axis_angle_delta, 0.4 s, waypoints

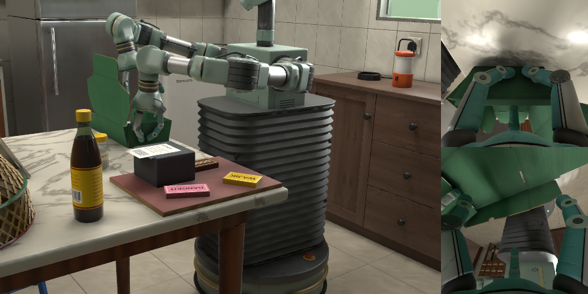R 485 -90 122, -18 19 -96, -79 -61 3, 142, tips 0 -80 146, 69 40 147, -69 40 147. L 551 113 34, 1 -15 -99, 84 54 -8, 45, tips 0 23 145, 10 -2 145, -50 -31 146. Base. Camera 1194 1570 453, -51 -81 -27, -85 53 2

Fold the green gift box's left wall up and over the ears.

right position: 2.1 -3.5 0.0; rotation: 0.30 0.43 -0.85 18.2; thumb: 0.0 -0.2 0.0; index: 0.2 0.1 0.0; middle: -0.2 0.1 0.0
left position: 0.0 0.1 -0.2; rotation: 0.93 0.18 0.33 0.4; gripper: 3.0; thumb: 0.0 0.0 0.0; index: -0.5 0.0 -0.2; middle: 0.7 0.6 0.0
base: 0.0 0.0 0.0
